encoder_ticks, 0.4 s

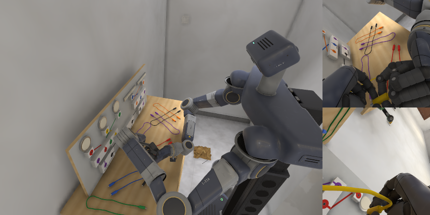R joints 17 49 -110 94 -63 -60 14, 499 101 203, 97 -6 22, 6 100 1, 1, tips 17 34 106, 19 56 108, 6 43 68, -10 40 60, -21 40 54. L joints 39 82 -83 80 109 -72 -58, 509 97 191, 5 0 -100, 5 100 0, 2, tips 17 -35 106, 19 -57 108, 7 -45 62, -10 -43 56, -22 -42 51. Torso joints 635. Base. Camera 302 626 878, 16 -79 -59, -98 -21 2
2237,2611,793,3114,1326,1364,2209,1,17,34,106,19,56,108,6,43,68,-10,40,60,-21,40,54,2495,2978,1102,2953,3294,1234,1384,2,17,-35,106,19,-57,108,7,-45,62,-10,-43,56,-22,-42,51,635,0,0,2048

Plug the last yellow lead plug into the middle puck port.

2238,2611,793,3114,1325,1365,2209,0,19,46,100,21,44,101,6,44,64,-10,41,56,-21,41,51,2492,2984,1109,2947,3298,1226,1385,11,17,-26,107,17,-65,108,7,-45,65,-10,-43,58,-22,-41,53,635,0,0,2048
